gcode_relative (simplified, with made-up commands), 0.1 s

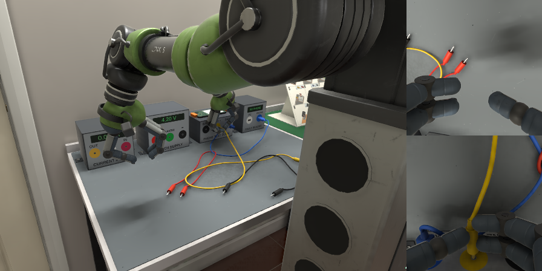R 452 -126 44, 5 -5 -100, -5 100 -6, 3, tips 0 -13 127, 12 6 130, -12 8 131. L 259 229 113, 0 -32 -95, 27 91 -31, 26, tips 0 22 129, 12 -21 131, -12 -21 131. Base. Camera -267 402 392, 78 -49 -38, -53 -85 1

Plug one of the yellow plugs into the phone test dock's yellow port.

T1 G91 G1 X3.2 Y0.4 Z0.2 A0.0 B0.0 C0.0 S0.0
T2 G91 G1 X-0.4 Y0.0 Z0.1 A0.0 B0.0 C0.0 S26.8
